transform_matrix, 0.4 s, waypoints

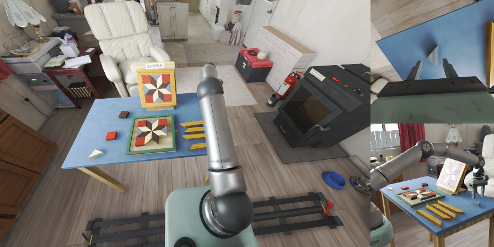R 725 -78 62, 1 0 -100, -98 22 -1, 54. Base. Camera 8 142 689, 62 -6 -78, -10 -99 0
matrix: -0.222 -0.975 0.007 0.725 -0.975 0.222 -0.004 -0.078 0.003 -0.008 -1.000 0.062; gripper: 0.054
base: 0.000 0.000 0.000

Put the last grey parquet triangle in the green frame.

matrix: -0.230 -0.973 -0.002 0.726 -0.973 0.230 -0.004 -0.077 0.004 0.001 -1.000 0.029
